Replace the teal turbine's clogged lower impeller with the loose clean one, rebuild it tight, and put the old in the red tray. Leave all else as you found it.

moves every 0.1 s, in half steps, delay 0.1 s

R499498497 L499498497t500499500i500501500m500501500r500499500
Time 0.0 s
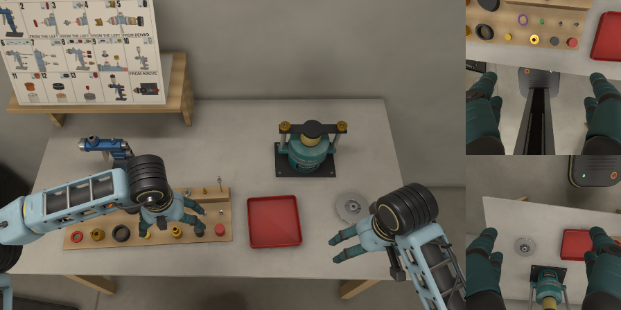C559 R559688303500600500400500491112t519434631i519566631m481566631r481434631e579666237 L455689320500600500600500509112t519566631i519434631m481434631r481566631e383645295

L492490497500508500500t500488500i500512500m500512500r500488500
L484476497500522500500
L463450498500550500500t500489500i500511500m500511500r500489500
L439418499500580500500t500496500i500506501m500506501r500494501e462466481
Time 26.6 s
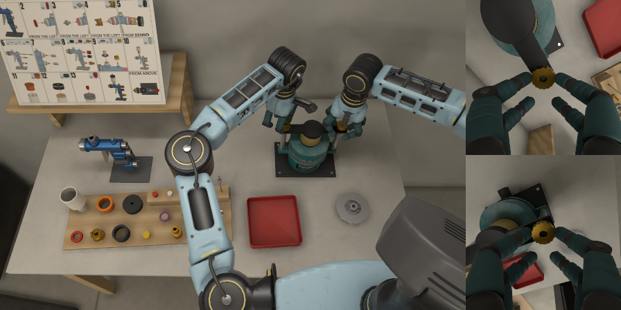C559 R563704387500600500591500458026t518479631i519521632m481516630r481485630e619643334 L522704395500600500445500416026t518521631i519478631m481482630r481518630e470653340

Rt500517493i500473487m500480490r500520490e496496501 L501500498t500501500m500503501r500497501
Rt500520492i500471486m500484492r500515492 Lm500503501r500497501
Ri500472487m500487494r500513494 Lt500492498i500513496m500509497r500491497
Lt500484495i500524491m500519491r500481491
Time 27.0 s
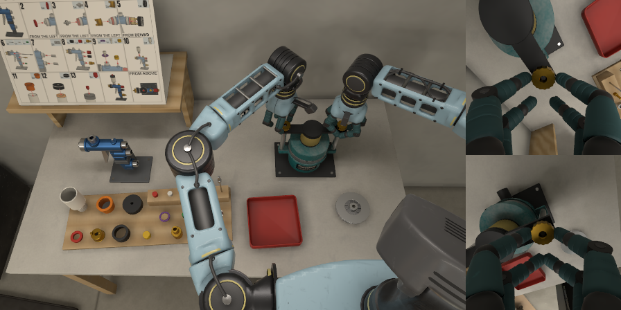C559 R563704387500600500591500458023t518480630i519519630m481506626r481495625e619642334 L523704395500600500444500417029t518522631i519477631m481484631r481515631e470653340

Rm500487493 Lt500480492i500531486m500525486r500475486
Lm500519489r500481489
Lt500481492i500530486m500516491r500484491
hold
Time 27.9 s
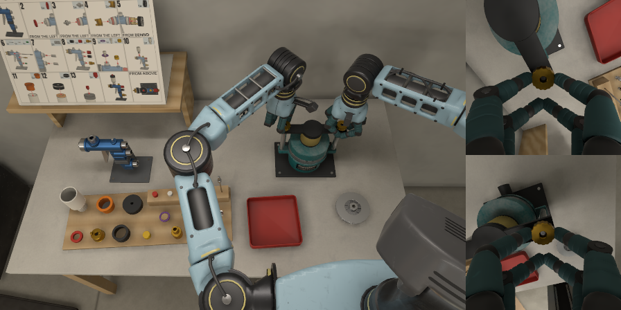C559 R564704387500600500599500484023t519480630i519519631m481506626r481495626e621644334 L522704394500600500469500405023t518519630i519480631m481495627r481505626e468652339

R525498506500336500500e515514499 L505498472500336500500
R524498510500334500500e510514501 L511498472500334500500
R520498515500334500500e503518503 L514498475500332500500
R517498518500332500500e496518505 L520498479500332500500
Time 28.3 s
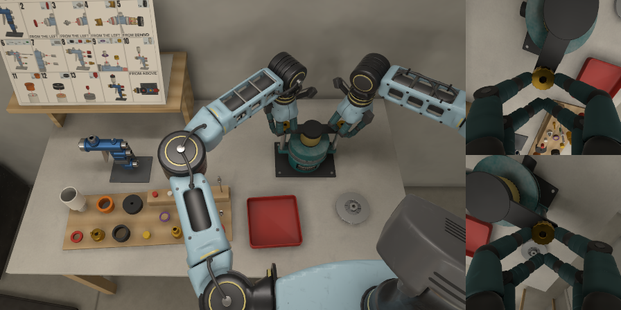C559 R568704387500600500583500556023t519480630i519519631m481506626r481495626e623645334 L522704391500600500542501409023t518519630i519480631m481495627r481505626e466651338

R511498523500332500500e490518505 L522498484500332500500
R505498523500332500500e483518507 L525498489501332498500
R499498523500332500500e476518509 L527498494501332498500
R495498522500332500500e472516510 L525498500501332498500
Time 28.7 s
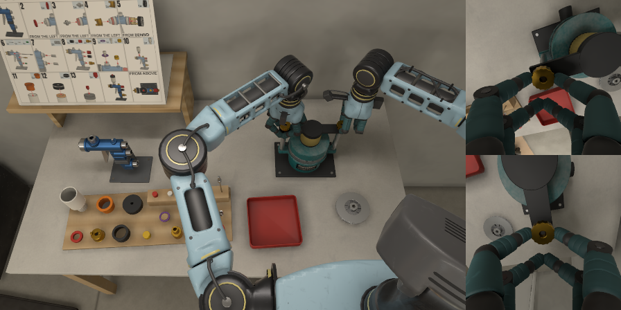C559 R570704391500600500498500600023t519480630i519519631m481506626r481495626e621648335 L526704388500600500599500487023t518519630i519480631m481495627r481505626e468649338

R489498520500332500500t500519493i501471486e467516510 L525498506500332500500
R484498516500332500500e463514511 L522498509500332500500
R479498512500334500500e464512507 L518498514500334500500
R477498507500334500500e466514506 L515498518500334500500
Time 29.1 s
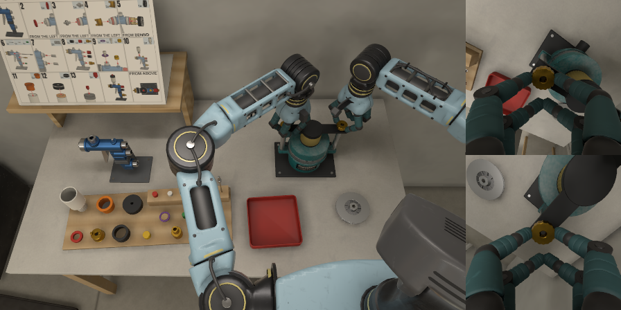C559 R568704395500600500421500562023t519481630i519519631m481506626r481495626e617650336 L530704390500600500573500568023t518519630i519480631m481495627r481505626e472648339

R477498501500332500500e468510506 L508498520500334500500
R476498496500332500500i501471486e473508504 L503498522502332501500
R476498490500332500500i501471486e478506503 L497498522502332501500
R478498484500332500500t499518493i501471486e487506500 L493498521502332501500
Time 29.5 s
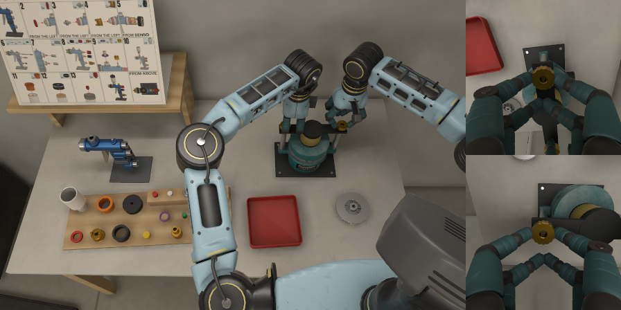C559 R565704396500600500401500489023t519481630i519519631m481506626r481495626e614651337 L531704393500600499505501600023t518519630i519480631m481495627r481505626e475647340

R482498479500332500500i502471486e493508502 L487498519502332501500
R487498477500332500500i502471486e503504499 L482498515502332501500
R492498474500332500500i502471486 L480498510500332500500
R497498472500334500500i502471486 L477498505500332500500
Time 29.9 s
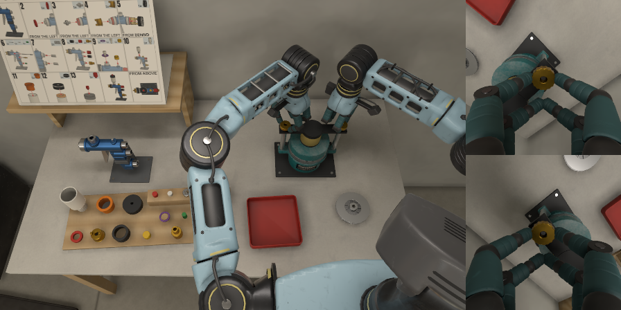C559 R561704394500600500446500416023t518481630i519519631m481506626r481495626e613652337 L529704396500600500425500567023t518520630i519480631m481495627r481505626e477646340

R503498472500334500500i502471486 L475498500500332500500
R506498475500350500500t500514496i501477491m500490495r500510495e517504499 L478498495500350500500t501486495i500523490m500512494r500488494
R504498487500430500500t500505499i500492498m500496499r500503499 L491498495502432501500t500495499i500508498m500504498r500496498
R499498502500526500500t500499500i500501500m500501500r500499500 L505498497502528501500t500501500i500499500m500499500r500501500
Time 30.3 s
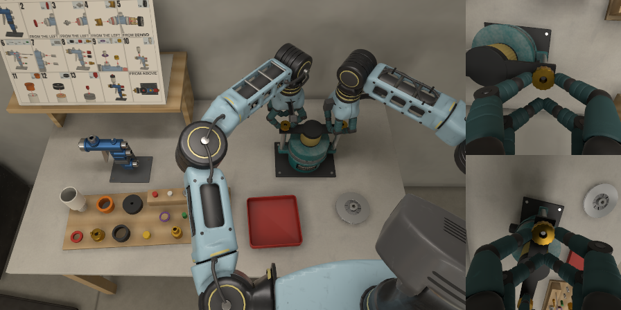C559 R561704390500600500529500404023t518480630i519519631m481506626r481495626e616653336 L526704397500600500401500485023t518520630i519480631m481494627r481505627e475645339

R498498514500604500500t500497500i500503500m500503500r500497500 L518498497500606500500t500503500i500497500m500497500r500503500
R499500521500646500500t500495500i500505500m500505500r500495500e474500502 L524498497500646500500t500505500i500495500m500495500r500505500
R505500523502660501500t500494500i500505500m500512503r500486503e479494501 L526498492500660500500t500507500i500494500m500487502r500514502
R510500522502666501500t500496500m500514503r500485503e483492501 L523498487500664500500i500497500m500485503r500515503
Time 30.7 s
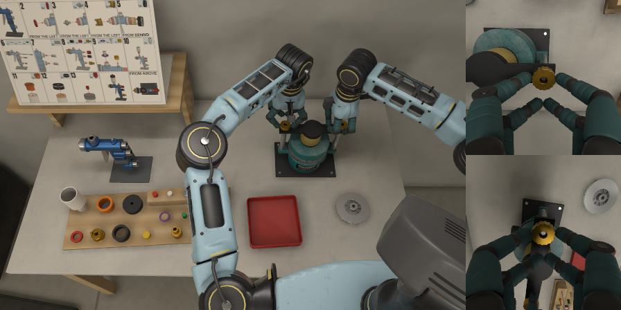C559 R561704392500600500491500400032t518476631i519524631m481510627r481491627e614652337 L528704397500600500403500524031t518524630i519476631m481490627r481509627e477646340

R513498519502666501500t500499500i500501499m500513503r500486503 L519500481500666500500t500501500m500487503r500513503
R518496516500668500500i500500499r500491502 L516500476500666500500m500491502r500508502
R522498511500666500500i500499500m500505501 L511498474500668500500t500498501r500505502e496502501
R525498506500666500500m500503501r500497501 L507498473502666501500m500497501r500503501
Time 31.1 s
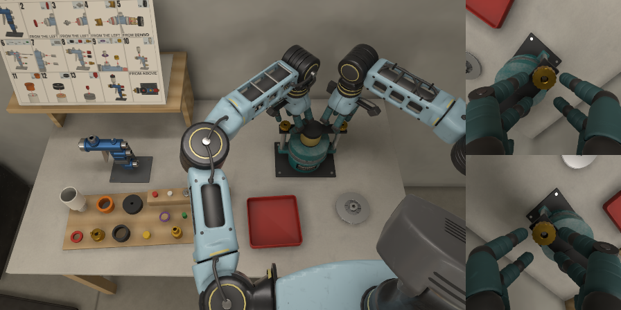C559 R562704395500600500424500435036t518473631i519526631m481523630r481477630e613652337 L530704395500600500447500585037t518527630i519474631m481477630r481523630e477647340

R525500500500666500500i500500501e513492498 L501498473500668500500
R527498496502668501500 L495498471500666500500
R525498489500668500500 L490498473500668500500
R524498485500668500500 L483500475500666500500
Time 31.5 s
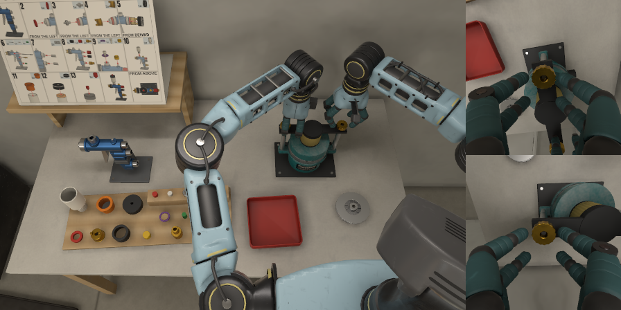C559 R567704396500600500404500528036t518474631i519526631m481526631r481475631e616650336 L531704391500600500542500591036t518526631i519474631m481474631r481525631e473648339

R519498481500668500500e525490494 L481500481500668500500
R516498478500668500500e523486493 L477500486500666500500
R511498474500666500500e521484492 L475498492500666500500
R506500470500666500500e519486494 L474498496500666500500
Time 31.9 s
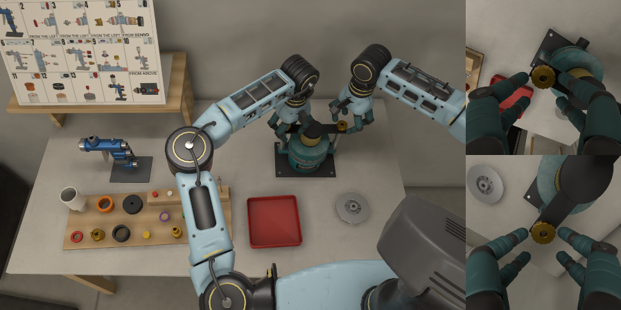C559 R569704393500600500461500592036t518474631i519526632m481526631r481475631e621649335 L528704388500600500597500524035t518526631i519474631m481474631r481526631e468649339

R499500470500666500500e515488494 L474498502500668500500
R494500473500668500500e508486494 L476500509500668500500
R489500475500668500500e501486496 L479500514500668500500
R484498478500668500500e494486498 L482500517500666500500
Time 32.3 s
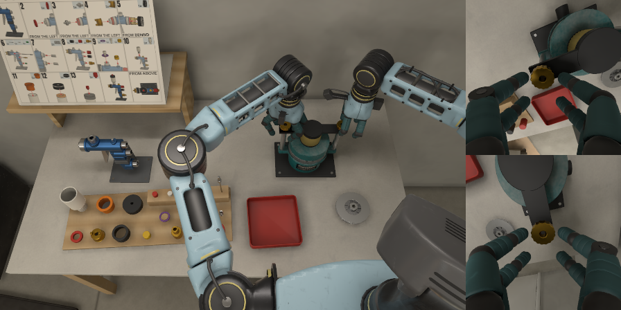C559 R569704389500600500547500588036t518474631i519526632m481526631r481474631e623646334 L524704389500600500580500440035t518526631i519474631m481474631r481526631e466651338

R478498482500668500500e488486498 L487498521500666500500
R477498486500668500500e481486500 L492498523500668500500
R475498492500666500500e477486501 L499498523500668500500
R476498496500658500500t500505500i500493499m500494500r500505500e474490502 L503498522502660501500t500493500i500506500m500506500r500494500
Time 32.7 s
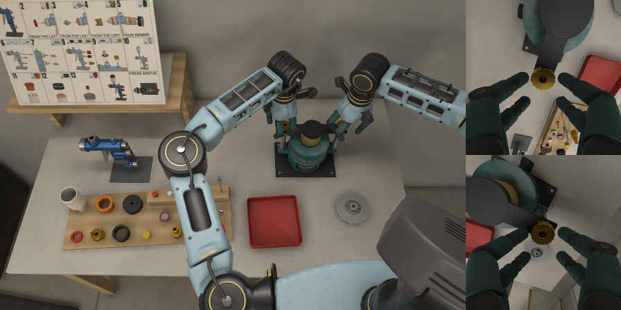C559 R567704387500600500595500530036t518474631i519526632m481526631r481474631e622644334 L522704392500600500516500401035t518526631i519474631m481474631r481526631e467652338

R482498498502618501500t500511500i500489499m500489500r500511500e478492503 L506498515502618501500t500497499i500503499m500503499r500497499
Rt500511500i500494499 L504500508502570501500t500491498i500512497m500512497r500488497
R496500499500532500500t501499500i500499500m500495500r500504500 Lt500494500i500505500m500505500r500495500
R501500498t501501500i500498500 Lt500500501i500499501m500503501
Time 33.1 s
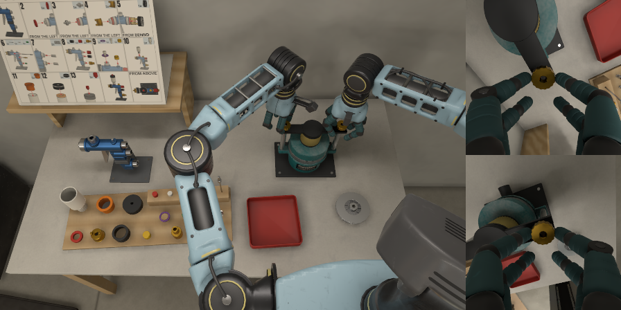C559 R563704387500600500592500460025t518480632i519521631m481517631r481483631e619642334 L522704395500600500447500415026t518521631i519478630m481481630r481519630e470653339

R503500499500504500500t500508497i500486496m500490496r500509497 Lm500501501r500498501
Rt500517494i500476491m500480491r500520491 Lm500503501r500497501
Rt500522491i500471486m500474486r500526487 Lt500491497i500512496m500509497r500492497
Rm500481489r500519489 Lt500483494i500522492m500518492r500482492
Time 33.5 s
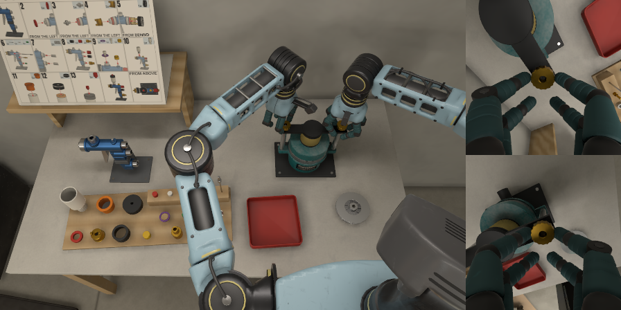C559 R563704387500600500591500457023t518480631i519519631m481509628r481490628e619642334 L522704395500600500445500417029t518522632i519477632m481483631r481516631e470653339

Ri500471485m500485491r500516491 Lt500478491i500530487m500525487r500476487
Li500529487m500519490
Ri500471486 Li500530487r500485492
Li500530486
Lt500485495i500522492m500507497r500492497
Lt500490497i500514495m500501500r500499500
Lm500501500
hold
R503498497500492500500 L501498496500492500500
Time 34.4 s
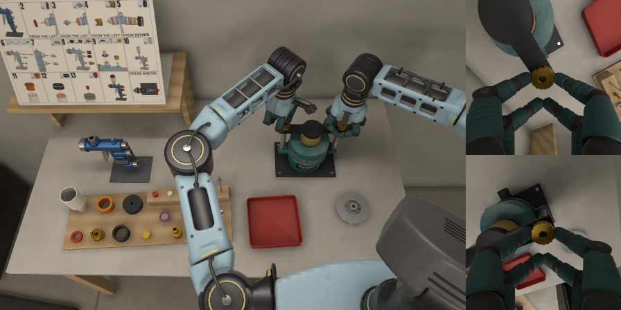C559 R563704387500600500591500458022t519481631i519519631m481505626r481494627e619642334 L522704395500600500445500417025t518519631i519478631m481493628r481506627e470653339

R510498495500450500500 L499498491500452500500
R516498495500402500500 L497498482500404500500
R524498497500364500500e519514500 L497498476500364500500
R527498501500344500500e519514500 L501498473500344500500
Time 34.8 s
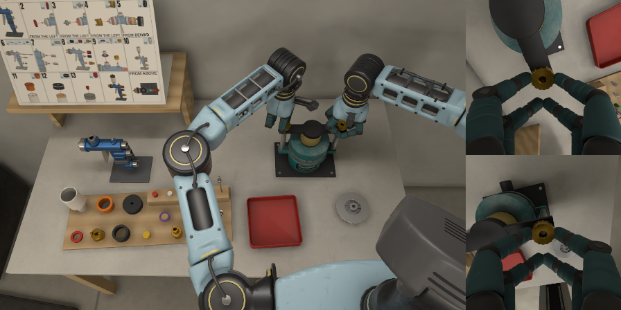C559 R565704387500600500600500495022t519481631i519519631m481505626r481494627e621644334 L522704394500600500479500402024t518519631i519479631m481493628r481506627e468652339

R525498506500338500500e513512500 L505498472500336500500t501487496i500518494m500505498r500495498
R524498510500334500500e510516501 L511498474500334500500t501485495i500521492m500508496r500492496
R520498515500334500500e503518503 L516498478500332500500t501484494i500524491m500510495r500490495
R517498518500332500500e496520507 L519498481501332498500t500482493i500527489m500513493r500488493
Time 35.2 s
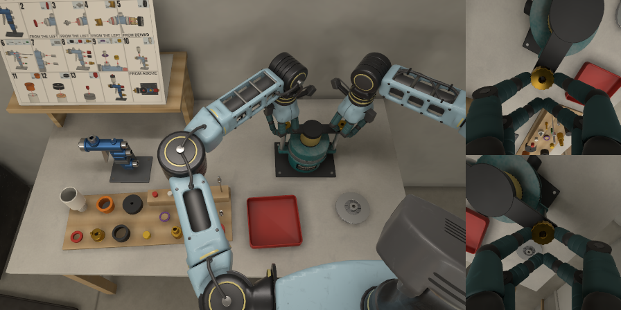C559 R568704388500600500576500564022t519481631i519519631m481505626r481494627e623645334 L523704390500600500552500414024t518519631i519479631m481494627r481506627e466652338

R511498523500332500500e489518507 L522498484501332498500t500480492i500529487m500515492r500485492
R505498523500332500500i501471486e482520509 L525496489501332498500i500530486m500515491r500485491
R499498523500332500500i501471486e476516509 L525496496500332500500
R495498522500332500500i501471486e472516510 L525496500500332500500
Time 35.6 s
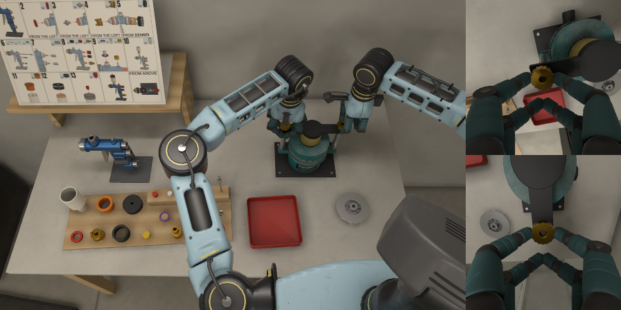C559 R570704391500600500498500600022t519481631i519519631m481505626r481494627e622648334 L526704388500600500599500486023t518518631i519479631m481494627r481505627e467650338

R489498520500332500500i501471486e468514508 L523498506500332500500e532486506
R484498516500332500500i501470486e466514508 L522498509500332500500
R479498512500334500500i501470485e464514507 L518498514500332500500
R477498507500334500500i502470485e464512507 L513496517500332500500
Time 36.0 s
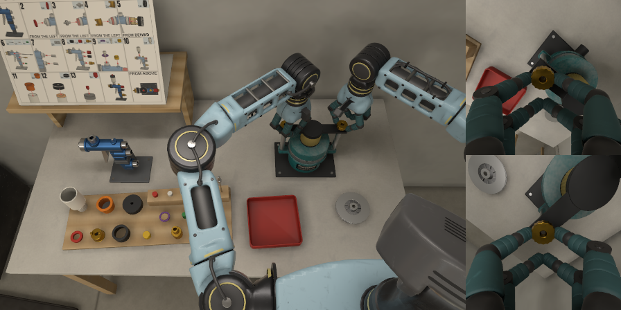C559 R568704395500600500415500553022t519481631i519519631m481505626r481494627e617650336 L530704390500600500565500576023t518519631i519480631m481495627r481505627e472648339

R477498501500332500500i502470485e469508505 L508496520500332500500
R476498496500332500500i502470485 L504496520500332500500
R476498490500332500500i502470485 L498498520502332501500
R478498484500332500500i502470485 L494496519502332501500
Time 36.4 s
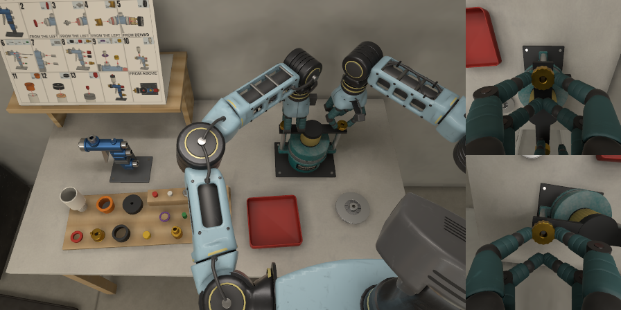C559 R564703396500600499402500478022t519481631i519519631m481505626r481494627e614651337 L531704393500600500493500600023t518519631i519480631m481495627r481505627e475647340

R482498479500332500500i502470485e496508499 L488498517500332500500
R487498475500332500500i502470485e503500499 L483496513500332500500
R492498472502332501500i502470485 L480496510500332500500
R497498472500334500500i502470485 L477498505500332500500
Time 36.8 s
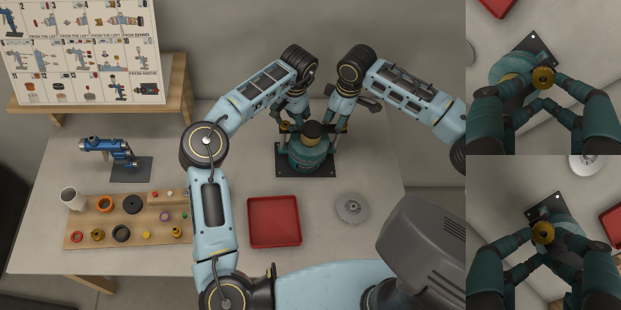C559 R561703393500600500465500406022t519481631i519519631m481505626r481494627e614652337 L528704397500600500413500549023t518519631i519480631m481495627r481505627e477646340

R503498472500334500500i502470485 L477496499500332500500
R506498475500350500500t500515495i502477490m500488494r500512494e520504496 L478496495500350500500t500484494i500522491m500511494r500489494
R504498487500430500500t500505498i501492497m500496498r500504498 L491498495500432500500t500495498i500508498m500504498r500496498
R502498501500526500500t500499500i500501500m500501500r500499500 L507498498500526500500t500501500i500499500m500499500r500501500
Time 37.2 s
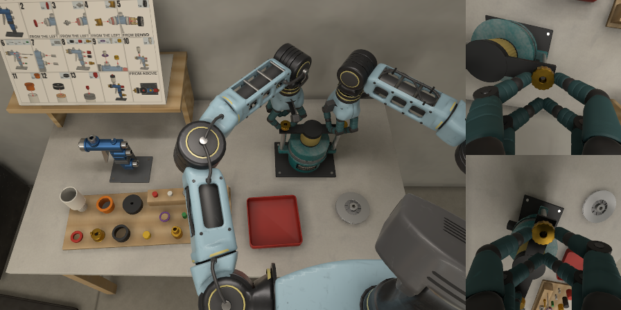C559 R561703390500600500537500407023t519481631i519520631m481505627r481494627e616653336 L525703397500600500403500478023t518519631i519479631m481494627r481505627e475644339

R499498515500606500500t500497500i500503500m500503500r500497500 L520498498500604500500t500503500i500497500m500497500r500503500
R499498521500646500500t500495500i500505500m500505500r500495500e475496500 L525498496500646500500t500504500i500495500m500495500r500505500
R503500522502660501500t500493500i500507500m500514502r500487502e476496503 L526498492500660500500t500507499i500492499m500486502r500514502
R508500521502664501500m500515503r500486503e480494502 L523498487500666500500t500507500i500496500m500485503r500515503
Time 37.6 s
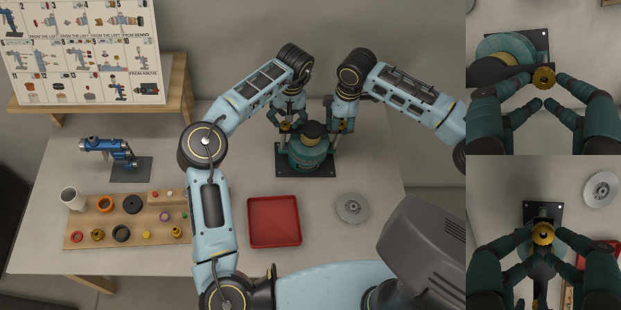C559 R561703392500600500491500400031t519476631i519524631m481509627r481490627e615653337 L528703397500600500403500524031t518523631i519476631m481490627r481509627e476645339

R513498519502666501500t500499500i500502499m500514503r500487503e487496502 L519500481500666500500t500502500i500499500m500487503r500513503
R518498516500668500500m500509502e494500498 L516500476500668500500i500502500m500492502r500508502
R523498512500668500500r500495501e497498501 L511500474502668501500m500495501r500505501
R525498506500668500500i500499500m500503501r500497501e507496498 L507498473502666501500r500503501
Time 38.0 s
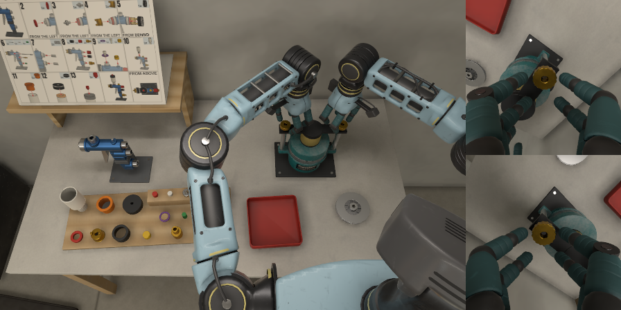C559 R563703395500600500412500453037t519474631i519527631m481524630r481476630e613651337 L531703394500600500467500595037t518527631i519473631m481476631r481524630e476647340

R527498501502668501500e515492499 L501498473500666500500
R527498496502666501500 L495498471500666500500
R525498489500666500500 L488498473500668500500
R522498484500666500500 L485498476500668500500
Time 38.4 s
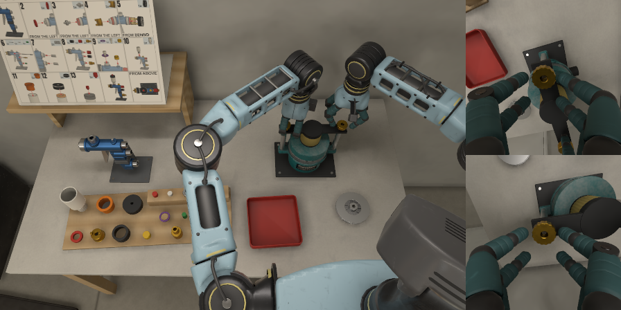C559 R567703396500600500404500529036t519474631i519526631m481526631r481474631e615650336 L531703391500600500542500591036t518526631i519474631m481474631r481526631e474648340

R519500481500668500500e525492496 L481500481500668500500e478508495
R516500478500668500500e525488494 L477498486500666500500e477504492
R511500474500668500500e521484492 L475500492500666500500
R505498472500668500500e520486492 L473498498500666500500
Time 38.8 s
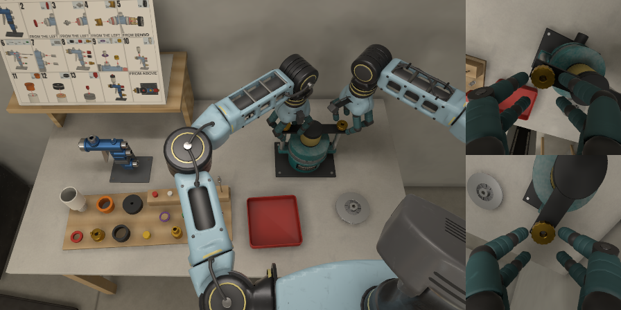C559 R569703393500600500461500592036t519474631i519526631m481526631r481474631e620649335 L528703388500600500597500524036t518526631i519474631m481474631r481526631e469649339

R499498470500668500500e515488494 L474498502500668500500
R494498473500668500500e511486493 L474498508500668500500
R489498475500666500500e501486496 L479500514500668500500
R484498478500666500500e494486498 L484500518500668500500
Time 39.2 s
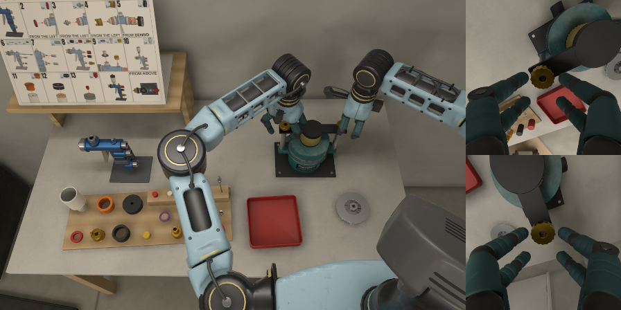C559 R569703389500600500557500582036t519474631i519526631m481526631r481474631e623646334 L523703390500600500573500432036t518526631i519474631m481474631r481526631e466650338

R479498480500666500500e488484498 L489500520500668500500
R477498486502660501500t500506500i500495500m500494500r500506500 L493498521502660501500t501494500i500505500m500505500r500494500
R482498490502618501500t500505500i500496500m500496500r500504500 L495498515502618501500t500496500i500502500m500502500r500497500
R491500495500570500500t500505499i500491498m500491498r500509498 L497498508502570501500t500492498i500512497m500512497r500488497
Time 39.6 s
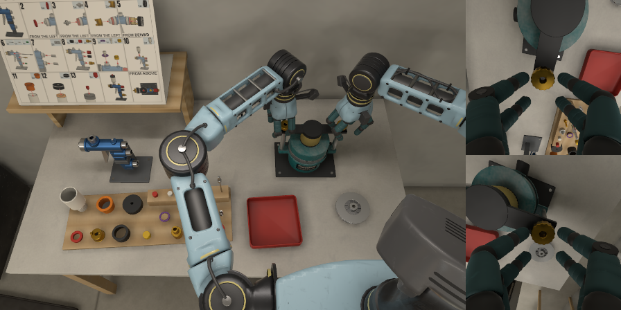C559 R566703387500600500599500514029t519478631i519523631m481523631r481477631e621644334 L522703393500600500498500400030t519523631i519476631m481477631r481523631e467652339

R497500497t500504500i500496500m500496500r500504500 Lt500495500i500504500m500504500r500495500
R501500498500512500500t500499500i500496500m500496500r500504500 Lt500498500i500499500r500496500
Ri500502501m500497501r500503501 Lt500501501m500501502r500498502
Rm500496500r500504500 Li500499500m500503501r500497501
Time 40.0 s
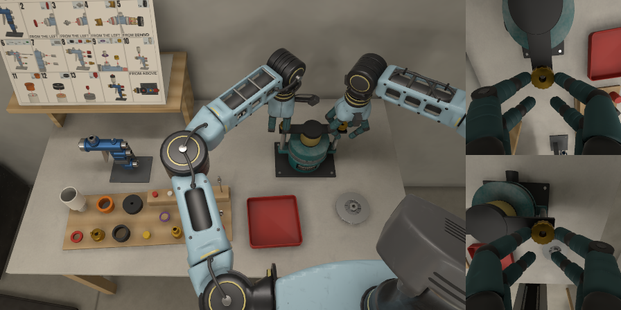C559 R565703386500600500600500500027t519477631i519521631m481518631r481482631e621643334 L522703393500600500485500401028t518521631i519476631m481481631r481517631e468652339

Rt500506499i500493498m500494498r500506498
Rt500514496i500481493m500484493r500516493 L501500498t500494498i500508498m500507498r500492497
Rt500520492i500472487m500476487r500524487 Lt500486495i500519494m500517493r500482492
Rt500519492i500473487 Lt500479492i500529488m500525487r500474486
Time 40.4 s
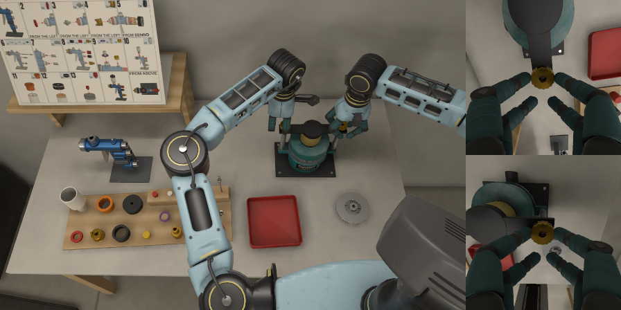C559 R565703387500600500600500500023t519480630i519519630m481506626r481494627e621644334 L522703393500600500485500401025t518520631i519478630m481489629r481509629e468652339

Rt500520492i500472487m500485492r500516492 Lt500480492i500528488
Rr500515492 Lt500480492i500528487m500517490
hold
hold
R509498499500450500500 L501498490500450500500
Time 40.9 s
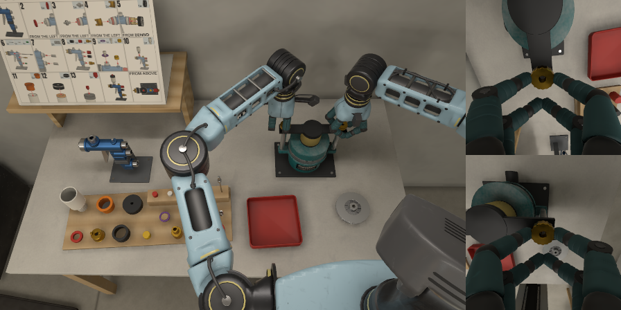C559 R565704387500600500600500500022t519480630i519519630m481506626r481495626e621644334 L522703393500600500485500401023t518518630i519479630m481493627r481504627e468652339

R516498501500402500500 L504498482500402500500
R522498505500360500500e510514501 L508498477500360500500
R524498510500342500500e508514503 L510498476500342500500
R520498515500336500500e501514504 L516498478500336500500
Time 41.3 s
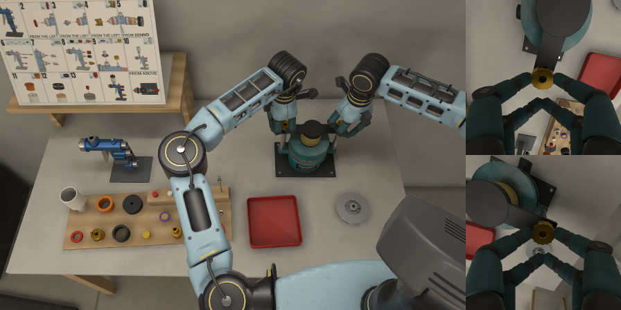C559 R568703387500600500583500556022t519481630i519519630m481506626r481495626e623645334 L522703391500600500542500409023t518518630i519479630m481493627r481504627e466651338

R517498520500334500500e496516505 L519498481500332500500
R511498523500332500500e489518507 L522498484500332500500
R505498523500332500500e483516507 L525498489501332498500
R501498523500332500500e476516509 L525498496501332498500
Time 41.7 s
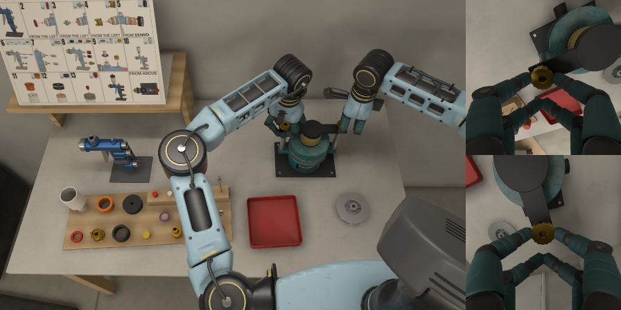C559 R570703391500600500510500600022t519481630i519519630m481506626r481495626e622648334 L526703388500600500597500475023t518518630i519479630m481493627r481504627e467650338

R494498523500332500500e472516508 L525498500500332500500
R489498520500332500500e467516510 L523498506500332500500
R484498516500332500500e463514511 L522498509500332500500
R479496512500332500500e464512507 L516498514500332500500
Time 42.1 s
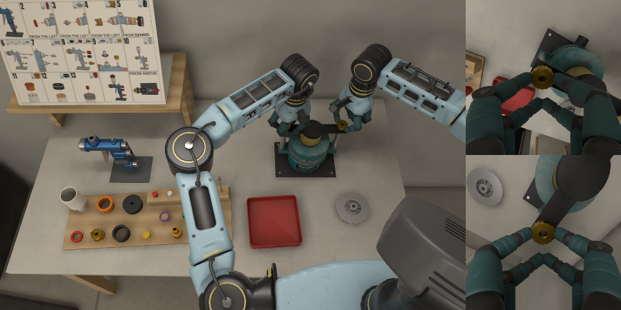C559 R568703395500600500429500570022t519481630i519519631m481506626r481495626e618650336 L529703389500600500580500560023t518518630i519479630m481493627r481504627e471649339

R477498507500332500500e465508505 L513498517500332500500
R477496501500334500500 L508498520500332500500
R476496496500334500500 L504500520500332500500
R476496490500332500500 L498500520500332500500e526490504
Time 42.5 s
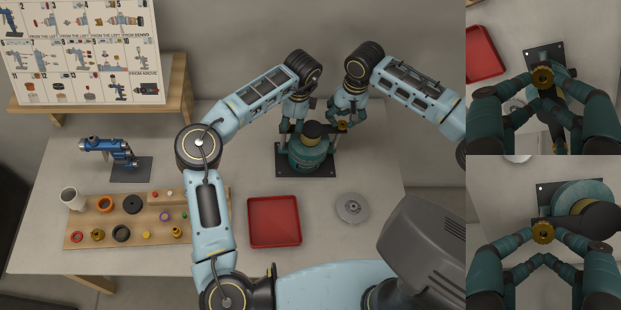C559 R565703396500600500400500501022t519481630i519519631m481506626r481495626e615650336 L531703392500600500516500599023t518518630i519479630m481493627r481504627e474648340

R478498484500332500500 L494500519502332501500
R482498479500332500500 L488498517502332501500
R485498476500332500500t500518493i500470486e500506500 L483498513500332500500
R492498474500332500500e509500497 L480498510500332500500
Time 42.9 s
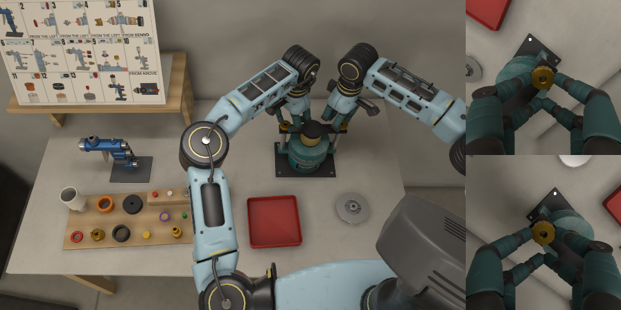C559 R562703394500600500436500423022t519481630i519519631m481506626r481495626e613652337 L530703396500600500433500575023t518518630i519480630m481493627r481504627e477646340

R497498472500332500500 L477500505500332500500
R503498472500332500500 L477498499500332500500
R507498473500342500500 L477498494500340500500
R507494479500382500500 L484496492500382500500
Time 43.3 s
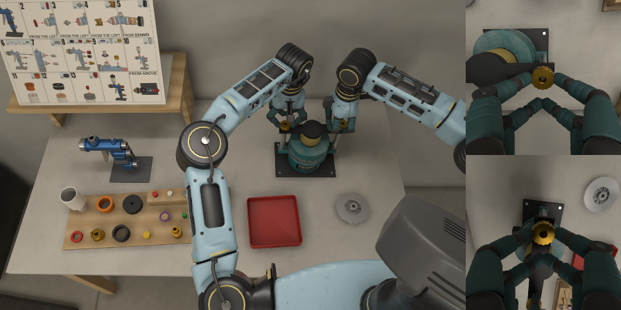C559 R561703390500600500530500405022t519481630i519519631m481506626r481495626e616653336 L525703397500600500401500485023t518518630i519479630m481493627r481504627e475644339

R506492487 L491492495500430500500
R504492493
hold
R501496496
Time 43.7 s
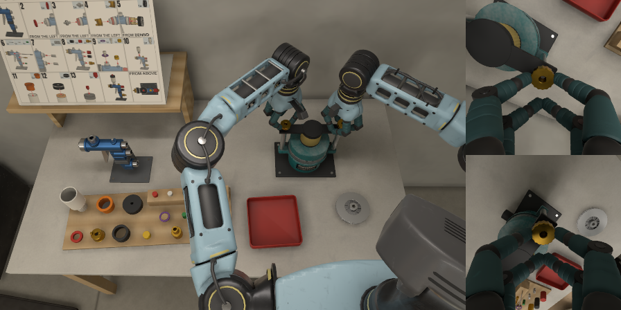C559 R561702389500600500557500418022t519481630i519519631m481506626r481495626e618653336 L524703397500600500410500456023t518518630i519479630m481493627r481504627e474643339

hold
hold
R501484496e494488500 L501482496
R506470496500504500500e496482499 L499466497
